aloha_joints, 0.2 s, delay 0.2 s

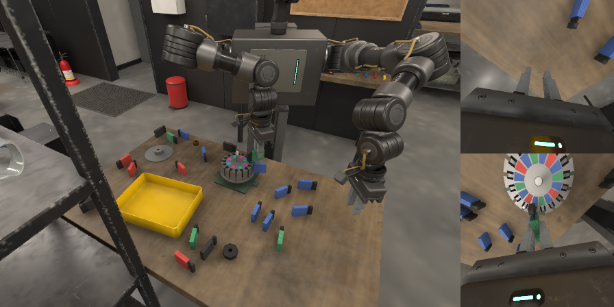R joints 110 9 -106 120 -70 11 88, 413 -63 114, 1 0 -100, -93 -38 -1, 11. L joints 108 16 -126 76 -64 25 -112, 620 208 93, 0 0 -100, -99 -14 0, 25. Torso joints 715. Base. Camera 1118 -101 641, -80 -7 -60, -8 100 -1
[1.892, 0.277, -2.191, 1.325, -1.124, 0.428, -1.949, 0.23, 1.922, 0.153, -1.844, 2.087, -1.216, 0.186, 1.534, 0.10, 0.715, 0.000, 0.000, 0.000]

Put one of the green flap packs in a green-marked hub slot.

[1.893, 0.278, -2.193, 1.324, -1.124, 0.426, -1.952, 0.23, 1.926, 0.128, -1.818, 2.141, -1.222, 0.190, 1.630, 0.00, 0.715, 0.000, 0.000, 0.000]
